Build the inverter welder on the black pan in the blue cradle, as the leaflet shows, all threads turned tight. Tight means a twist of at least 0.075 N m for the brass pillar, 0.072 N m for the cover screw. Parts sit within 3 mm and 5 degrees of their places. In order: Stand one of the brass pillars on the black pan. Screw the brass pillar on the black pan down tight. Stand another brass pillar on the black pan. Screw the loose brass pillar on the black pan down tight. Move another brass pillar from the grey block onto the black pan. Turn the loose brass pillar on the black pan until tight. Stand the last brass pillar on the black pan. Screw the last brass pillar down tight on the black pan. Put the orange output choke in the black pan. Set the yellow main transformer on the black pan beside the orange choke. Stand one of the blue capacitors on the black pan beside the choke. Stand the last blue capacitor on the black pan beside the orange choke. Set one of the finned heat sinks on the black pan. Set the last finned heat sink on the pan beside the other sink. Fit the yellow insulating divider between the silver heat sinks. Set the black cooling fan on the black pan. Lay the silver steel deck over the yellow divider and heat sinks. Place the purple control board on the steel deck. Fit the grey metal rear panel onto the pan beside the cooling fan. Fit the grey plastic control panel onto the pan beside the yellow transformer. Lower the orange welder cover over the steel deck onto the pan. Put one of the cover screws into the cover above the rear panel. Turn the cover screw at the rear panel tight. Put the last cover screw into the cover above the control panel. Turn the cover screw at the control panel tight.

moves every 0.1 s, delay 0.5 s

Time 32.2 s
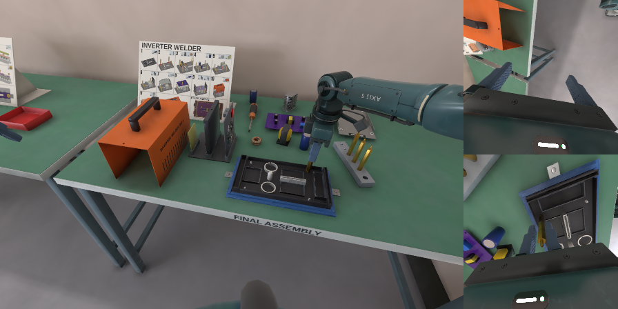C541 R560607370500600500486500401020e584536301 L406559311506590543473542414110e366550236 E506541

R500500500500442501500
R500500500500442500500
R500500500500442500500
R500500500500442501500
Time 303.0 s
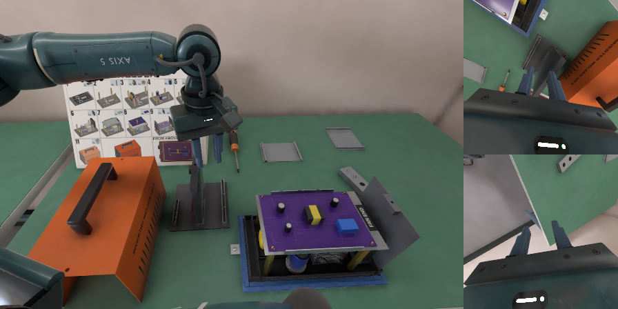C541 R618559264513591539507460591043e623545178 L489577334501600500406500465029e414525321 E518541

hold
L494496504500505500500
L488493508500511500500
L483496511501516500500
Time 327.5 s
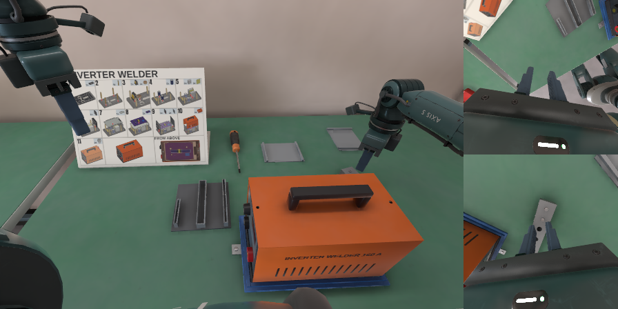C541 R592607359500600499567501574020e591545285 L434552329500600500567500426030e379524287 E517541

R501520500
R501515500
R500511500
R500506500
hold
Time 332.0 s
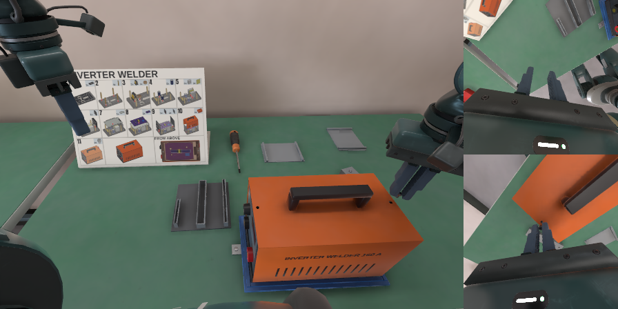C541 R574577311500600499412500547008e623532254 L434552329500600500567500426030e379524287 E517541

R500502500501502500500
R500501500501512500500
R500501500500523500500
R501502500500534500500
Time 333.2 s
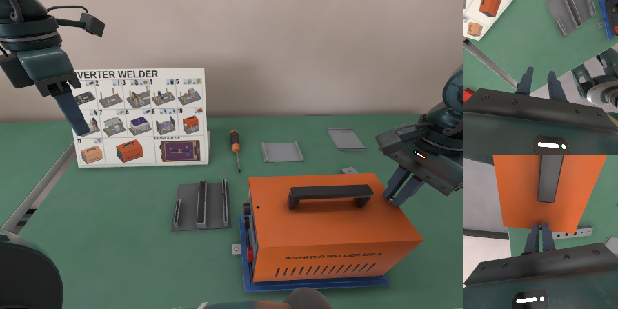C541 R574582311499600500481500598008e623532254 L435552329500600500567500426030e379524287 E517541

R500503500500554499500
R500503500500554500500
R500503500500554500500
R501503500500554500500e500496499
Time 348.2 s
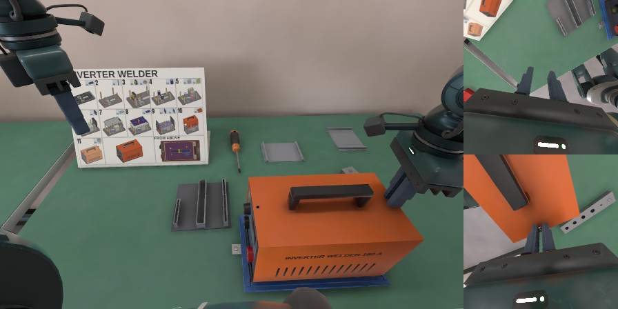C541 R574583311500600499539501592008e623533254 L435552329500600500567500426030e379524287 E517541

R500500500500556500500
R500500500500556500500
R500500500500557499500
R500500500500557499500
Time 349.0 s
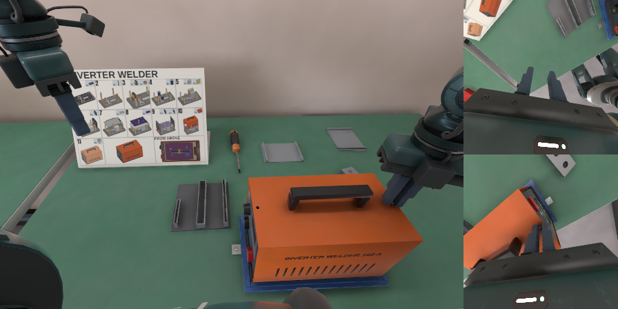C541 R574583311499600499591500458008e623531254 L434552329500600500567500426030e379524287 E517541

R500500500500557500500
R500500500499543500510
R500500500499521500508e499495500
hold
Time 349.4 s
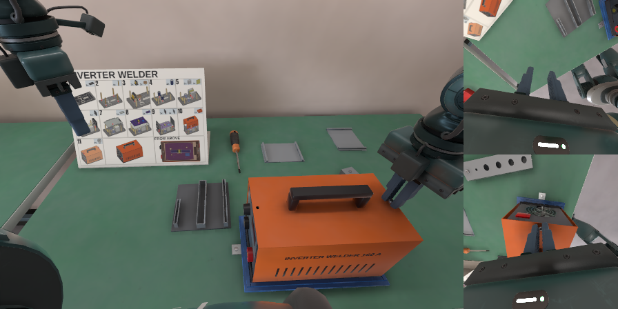C541 R574583311500600499528500404008e623530254 L434552329500600500567500426030e379524287 E517541

hold
hold
hold
R500500500500476500500
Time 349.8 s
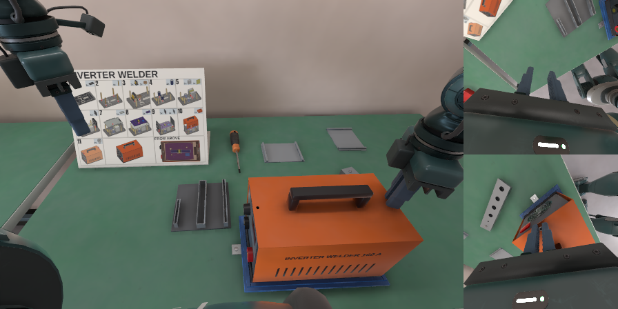C541 R574583311499600499457499410016e622528254 L434552329500600500567500426030e379524287 E517541

R500500500500452500500
R500500500500444500500
R500500500500444501500
R499500500500444501500
R500500500500443501500e501501499
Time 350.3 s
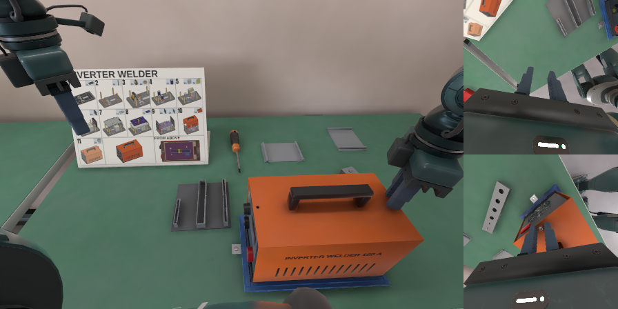C541 R574583311499600499461499408016e622528254 L434552329500600500567500426030e379524287 E517541

R500500500501443500500
R500500500501443500500
R500500500500443500500
R500500500500444501500
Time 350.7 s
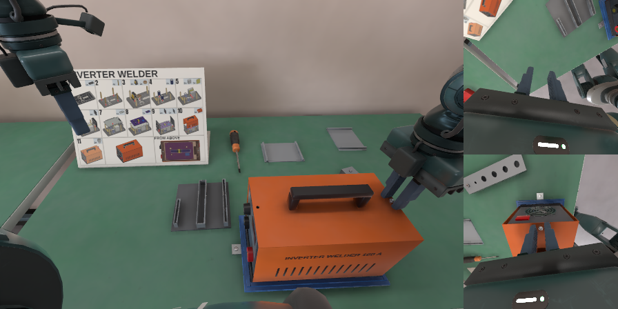C541 R574583311499600499542499409016e623530254 L435552329500600500567500426030e379524287 E517541

R500500500500444501500e500501500
R500500500500443500500
R500500500500443500500
R500500500500444500500
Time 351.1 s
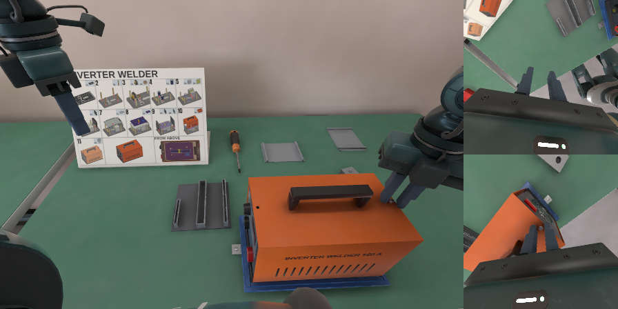C541 R574583311500600499596500473016e623532254 L434552329500600500567500426030e379524287 E517541

R500500500500444501500
R500500500500443501500e500500500
R500500500500443500500
R500500500500444500500
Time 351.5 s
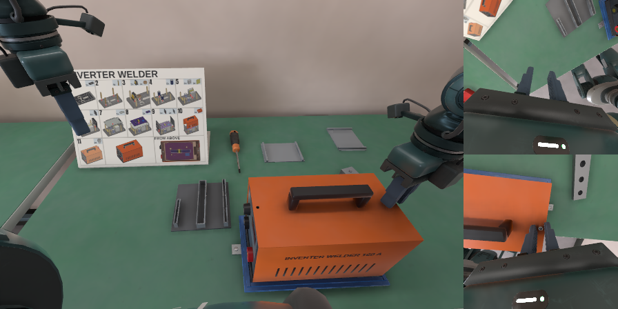C541 R574583311500600499584501555016e623533254 L434552329500600500567500426030e379524287 E517541

R500500500500443500500
R500500500500443501500
R500500500500444501500
R500500500500444500500e500499500
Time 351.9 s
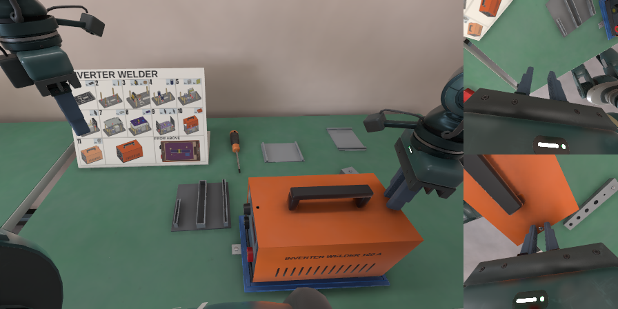C541 R574583311499600499514501599016e623534254 L434552329500600500567500426030e379524287 E517541

R500500500500443500500
R499500500500443500500
R500500500500444501500
R500500500500448501484
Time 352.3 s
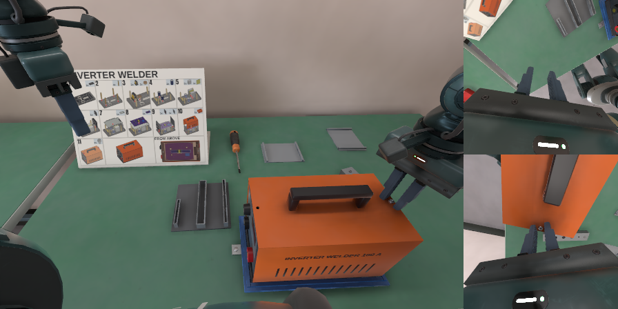C541 R574583311499600499434500575016e623536254 L434552329500600500567500426030e379524287 E517541

R501500500500467500500
hold
hold
R500500500500504500500
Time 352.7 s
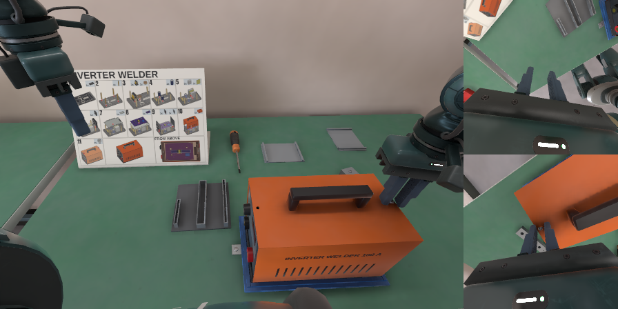C541 R574583311500600499400500500016e623536255 L434552329500600500567500426030e379524287 E517541

R500500500500524500500
R500500500500545499500e499495501
R500500500500554499500
R500500500500556500500
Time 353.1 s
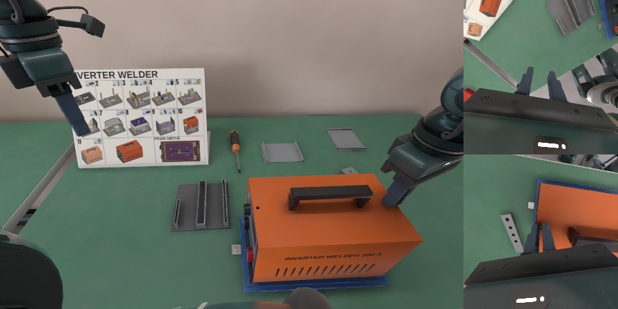C541 R574583311499600499408499461008e623537255 L434552329500600500567500426030e379524287 E517541

R500500500500557500500
R500500500500557500500e500495499
R500500500500556499500
R500500500500556499500
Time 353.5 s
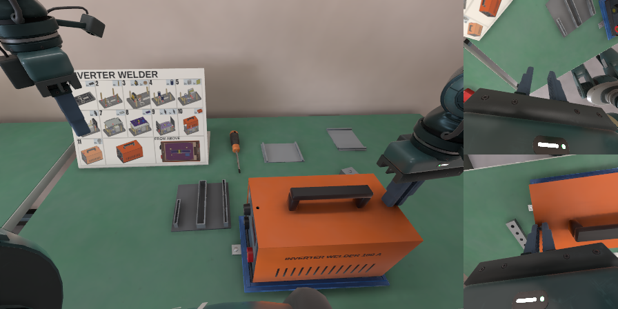C541 R574583311500600499400500506008e623536255 L434552329500600500567500426030e379524287 E517541

R500500500500556500500
R500500500500556500500
R500500500500557500500
R500500500500556499500e499496501
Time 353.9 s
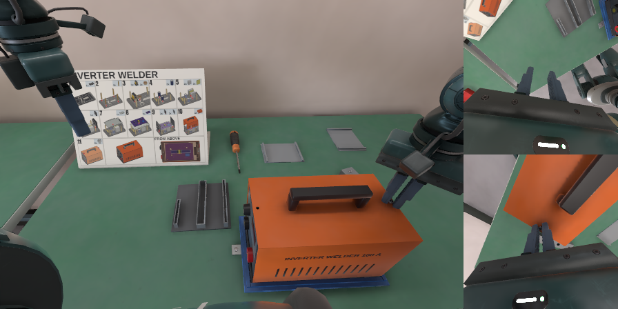C541 R574583311499600499439500579008e623534254 L434552329500600500567500426030e379524287 E517541

R500500500500556499500
R500500500500557500500
R500500500500557500500e500496499
R500500500500557500500
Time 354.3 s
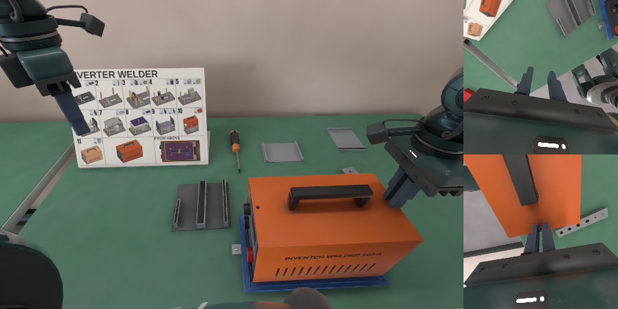C541 R574583311499600499519501598008e623534254 L434552329500600500567500426030e379524287 E517541

R500500500500557500500
R500500500500556500500
R500500500499556499500e499495501
R500500500499557499500
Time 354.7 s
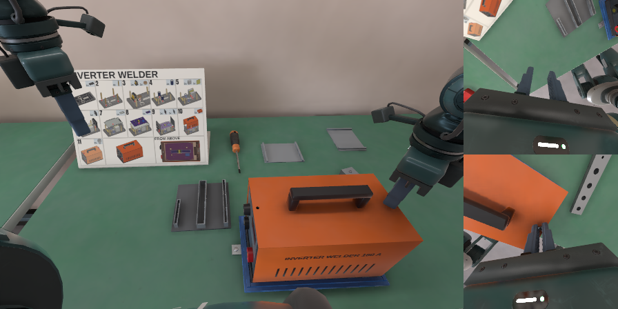C541 R574583311499600499586501550008e623533254 L434552329500600500567500426030e379524287 E517541

R499500500500557499500
R500500500500557500500
R500500500500556500500
R500500500500556499500e499494500
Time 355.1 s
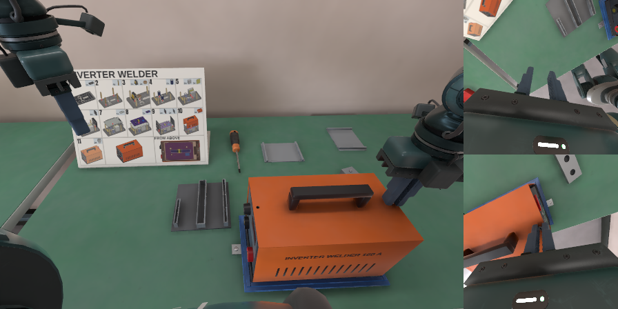C541 R574583311499600499595501468007e623531254 L434552329500600500567500426030e379524287 E517541

R500500500500556499500
R500500500500553500510
R500500500500533500509
R500501500500511500500
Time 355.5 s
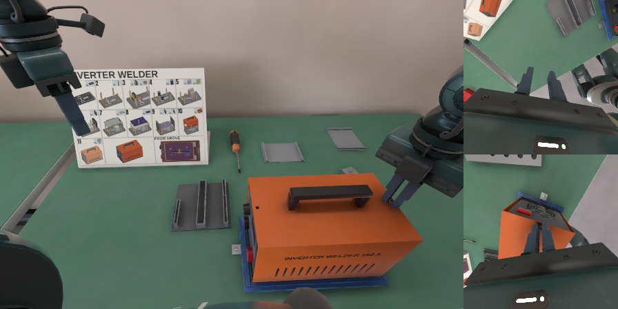C541 R574583311499600499538499407007e623530254 L434552329500600500567500426030e379524287 E517541

R500500500500502500500
R500500500
hold
hold
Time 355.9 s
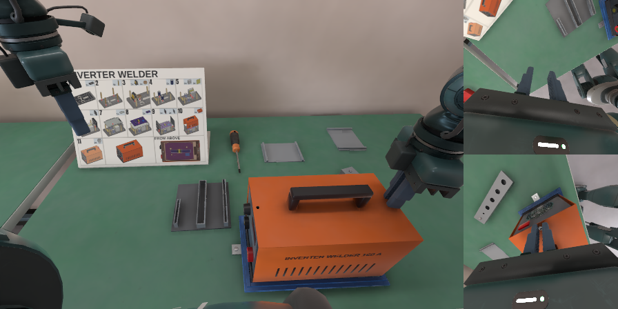C541 R574583311499600499461499408017e623529254 L434552329500600500567500426030e379524287 E517541

R500500500500476500500
R500500500500452500500
R500500500500444500500e500500500
R500500500500444500500
R500500500500444501500
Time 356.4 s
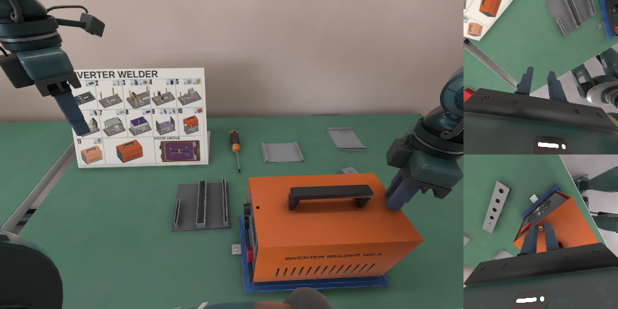C541 R574583311499600499457499410016e622529254 L434552329500600500567500426030e379524287 E517541

R500500500500443501500
R501500500500443500500
R500500500500443500500
R499501500500444500500e501501499
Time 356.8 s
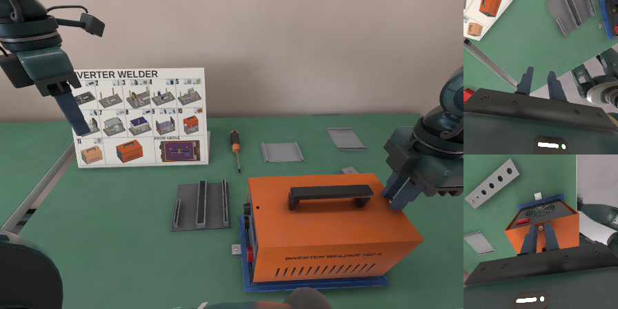C541 R574583311500600499523499403016e622529254 L434552329500600500567500426030e379524287 E517541

R500500500500444501500
R500499500500443501500
R500500500500443500500
R500500500500444500500
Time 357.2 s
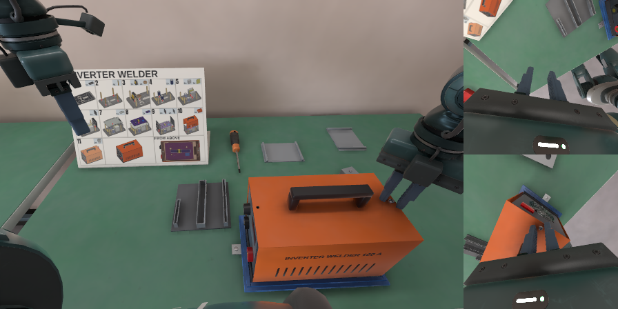C541 R574583311500600499589500454016e623532254 L434552329500600500567500426030e379524287 E517541

R500500500500444501500e500500500
R500500500500444501500
R500500500500444501500
R500501500500443500500
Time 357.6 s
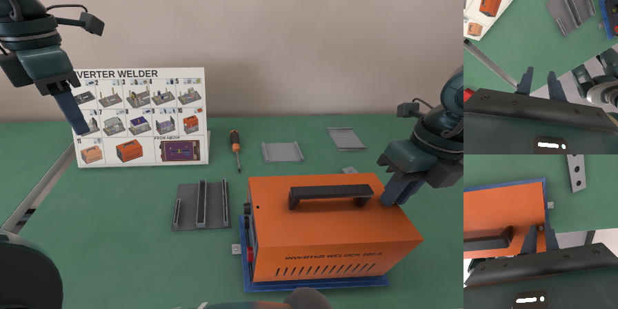C541 R574582311499600499593501536016e623532254 L434552329500600500567500426030e379524287 E517541

R500500500500443500500
R500500500500444501500e500500500
R500500500500444501500
R501500500500444500500
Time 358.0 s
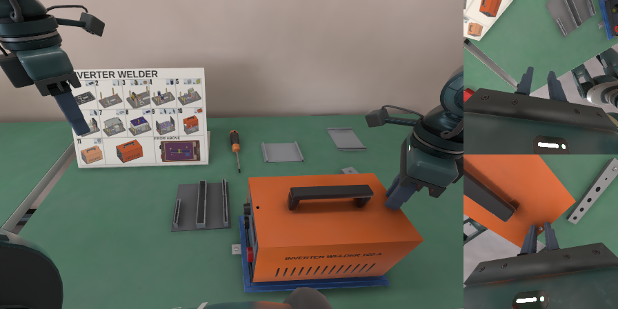C541 R574583311499600499534501594016e623534254 L435552329500600500567500426030e379524287 E517541

R500500500500443500500
R500500500500443501500
R500500500500443501500
R500500500500444500500e500499500
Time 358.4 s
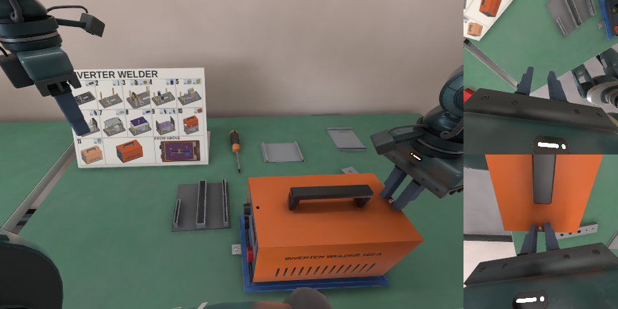C541 R574583311499600499452501588016e623535254 L434552329500600500567500426030e379524287 E517541

R500500500500448500484
R500500500500467500500
hold
hold
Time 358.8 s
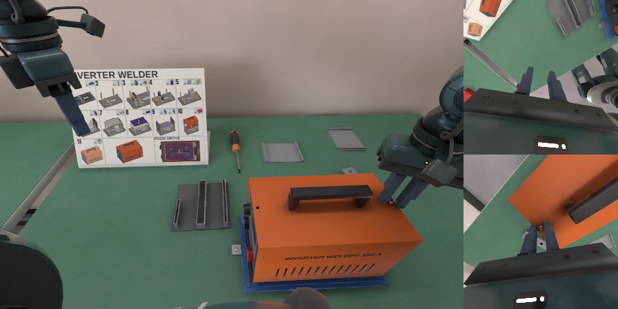C541 R574583311499600499402499521016e623536255 L434552329500600500567500426030e379524287 E517541

R500501500500504500500
R500501500500524500500
R500501500500545500500
R500500500500554500500
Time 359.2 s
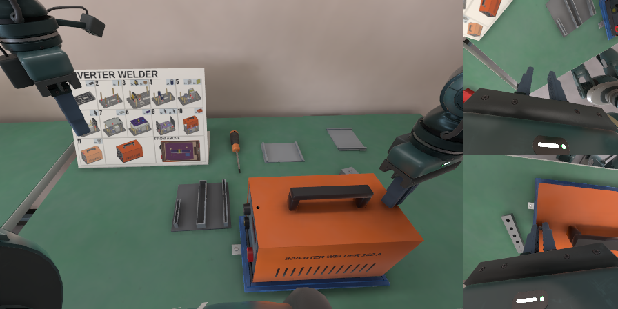C541 R574583311500600499408499461008e623536255 L434552329500600500567500426030e379524287 E517541

R500500500500556500500e500495499
R500500500500557499500
R500500500500557499500
R500500500500556500500
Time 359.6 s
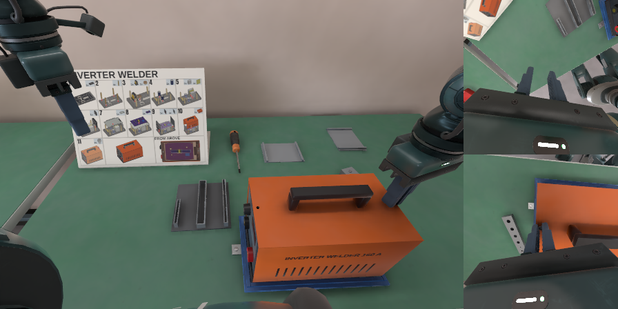C541 R574583311500600499401499485007e623536255 L434552329500600500567500426030e379524287 E517541

R500500500500556500500
R500500500500557500500
R500500500500557499500e499495501
R500500500500556499500
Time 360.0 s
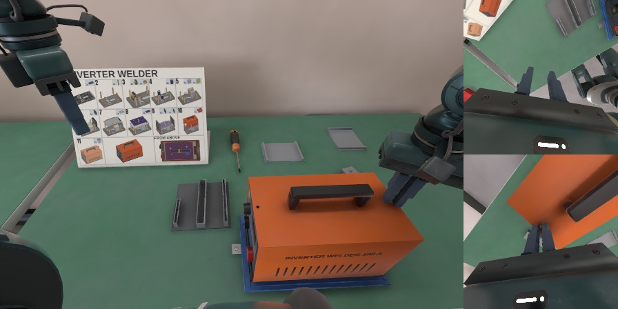C541 R574582311500600499423501564007e623534255 L434552329500600500567500426030e379524287 E517541

R500500500500556500500
R500500500500557500500
R500500500500557499500e500495499
R500500501500557499500
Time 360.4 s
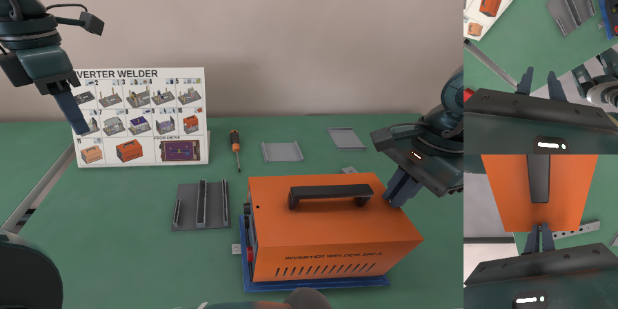C541 R574582311499600499497501600007e623534254 L434552329500600500567500426030e379524287 E517541

R500500501500556500500
R500500501500556500500
R500500500500556499500
R500500500500557499500e500494499
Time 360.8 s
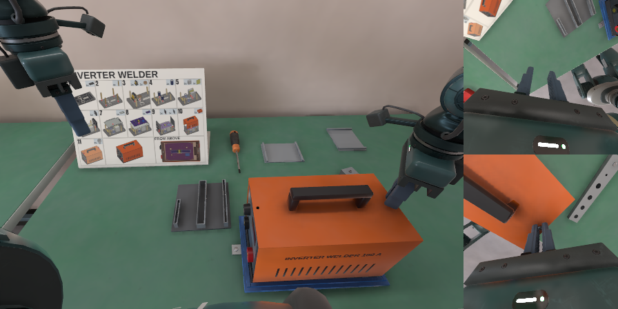C541 R574583311499600499574501568007e623533254 L434552329500600500567500426030e379524287 E517541

R500500500500557499500
R500500500500556500500
R500500500500556500500
R500500500500557499500
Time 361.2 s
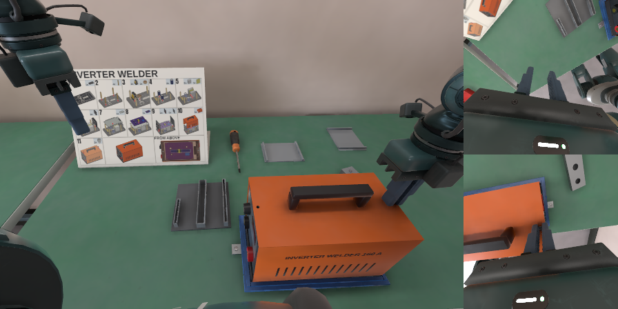C541 R574583311499600499599501489007e623532254 L434552329500600500567500426030e379524287 E517541

R500500500500557499500
R500500500500556500500e499494500
R500500500500552500510
R500500500499532500508
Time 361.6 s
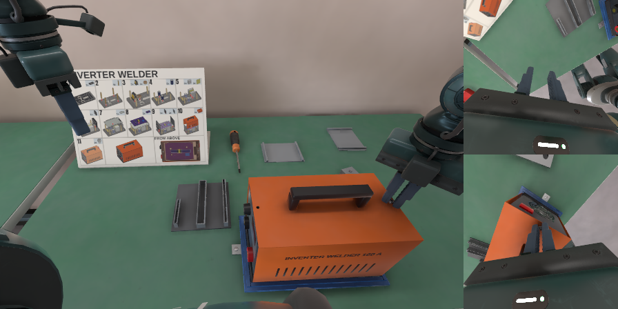C541 R574583311499600499557500418007e623530254 L435552329500600500567500426030e379524287 E517541

R500500500499512500500
hold
hold
hold
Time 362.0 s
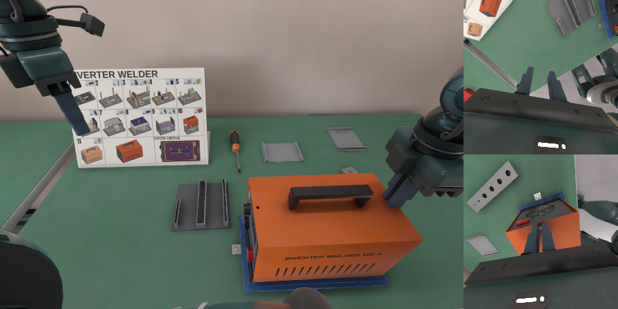C541 R574583311499600500476500403008e623529254 L434552329500600500567500426030e379524287 E517541

R500500500500476500500
R500500500500452500500
R500500500500444501500
R500500500500444501500
